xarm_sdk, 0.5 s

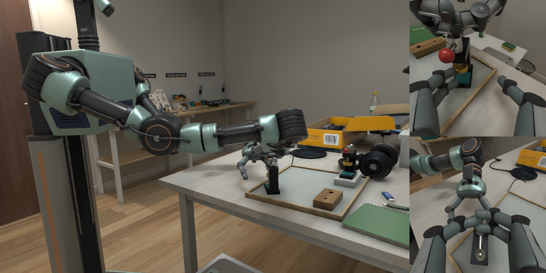R 622 8 876, -20 84 -50, 97 24 1, 0, tips 0 -6 129, 12 4 130, -12 2 127. L 594 13 799, 13 -87 -47, -99 -14 0, 73, tips 0 45 146, 12 -47 146, -12 -43 146. Base. Camera 587 -872 1108, -18 96 -19, 98 18 -6
right.set_servo_cartesian([622.3, 8.0, 875.8, 178.6, -59.8, 105.2])
right.set_gripper_position(0)
right.move_thumb(0.0, -6.3, 128.9)
right.move_index(11.5, 3.7, 130.4)
right.move_middle(-11.5, 2.1, 127.4)
left.set_servo_cartesian([593.6, 13.4, 799.4, -179.6, -62.1, -82.1])
left.set_gripper_position(491)
left.move_thumb(0.0, 44.8, 145.5)
left.move_index(11.5, -46.7, 146.0)
left.move_middle(-11.5, -43.4, 146.4)
base.move(0.0, 0.0, 0.0)

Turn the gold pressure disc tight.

right.set_servo_cartesian([620.6, 6.6, 864.0, 180.7, -60.0, 103.3])
right.set_gripper_position(3)
right.move_thumb(0.0, -5.0, 128.5)
right.move_index(11.5, 2.9, 130.0)
right.move_middle(-11.5, 2.3, 129.6)
left.set_servo_cartesian([616.2, 2.2, 797.8, -179.8, -62.1, -82.3])
left.set_gripper_position(472)
left.move_thumb(0.0, 44.1, 145.5)
left.move_index(11.5, -42.6, 146.3)
left.move_middle(-11.5, -43.7, 146.4)
base.move(-0.1, -0.1, 0.0)
